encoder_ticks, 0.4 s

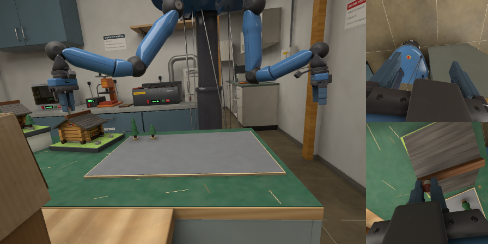R joints 63 34 75 0 -109 60, 329 -705 172, 0 -1 -100, -84 54 -1, 17. L joints 35 -5 118 0 -108 27, 352 406 110, 7 5 -100, 88 -47 4, 94. Torso joints 843. Base. Camera 1175 -316 271, -97 9 -23, 11 99 -7
2766,2437,2898,2049,813,2727,17,2446,1992,3390,2048,817,2356,94,843,0,0,2048

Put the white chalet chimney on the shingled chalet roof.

2767,2436,2886,2049,827,2726,0,2445,1992,3391,2048,817,2357,94,843,0,0,2048
